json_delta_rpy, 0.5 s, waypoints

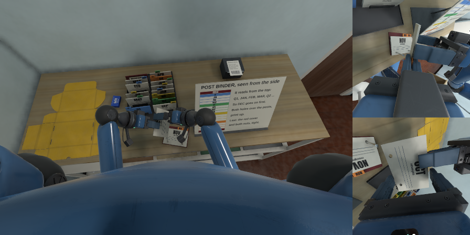R 386 54 174, 26 72 -64, -11 68 73, 94. L 350 92 182, 11 -68 -73, -27 -73 63, 7. Base. Head 0 66. Camera 90 0 855, 41 0 -91, 0 -100 0

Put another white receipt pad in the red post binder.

{"right": {"position": {"x": 0.8, "y": 3.2, "z": -3.0}, "rotation": {"roll": 0.0, "pitch": 0.1, "yaw": 0.0}, "grip": 0.84}, "left": {"position": {"x": 0.1, "y": 0.1, "z": 0.4}, "grip": 0.00}}
